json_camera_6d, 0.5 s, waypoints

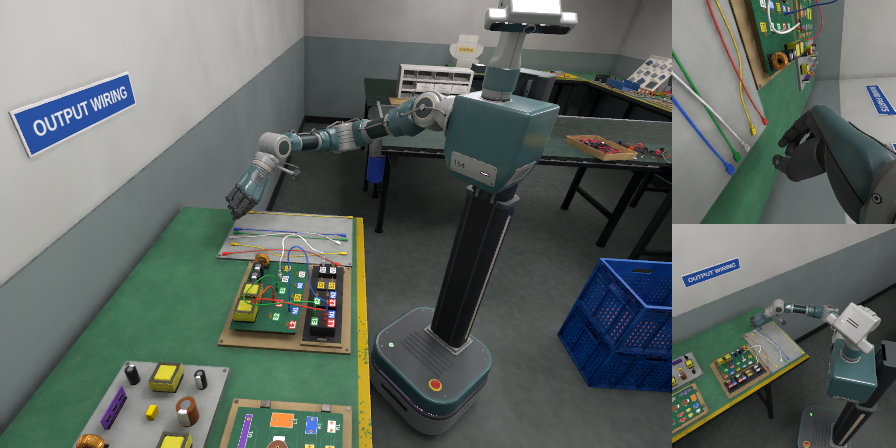R -280 -30 1009, -67 67 32, 14 54 -83, 7, tips 15 33 124, 16 61 126, 5 50 113, -11 46 101, -23 45 88. Base. Camera 1425, 5 -84 -54
{"arm": {"position": [-0.280, -0.030, 1.009], "rotation": [0.726, 0.512, 0.459, 0.142, 0.541, -0.829], "gripper": 0.007, "thumb": [0.015, 0.033, 0.124], "index": [0.016, 0.061, 0.126], "middle": [0.005, 0.050, 0.113], "ring": [-0.011, 0.046, 0.101], "little": [-0.023, 0.045, 0.088]}, "base": [0.000, 0.000, 0.000]}

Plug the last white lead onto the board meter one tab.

{"arm": {"position": [-0.280, -0.012, 1.019], "rotation": [0.726, 0.512, 0.459, 0.142, 0.541, -0.829], "gripper": 0.000, "thumb": [0.015, 0.038, 0.123], "index": [0.017, 0.054, 0.124], "middle": [0.006, 0.044, 0.074], "ring": [-0.010, 0.040, 0.066], "little": [-0.021, 0.039, 0.060]}, "base": [0.000, 0.000, 0.000]}
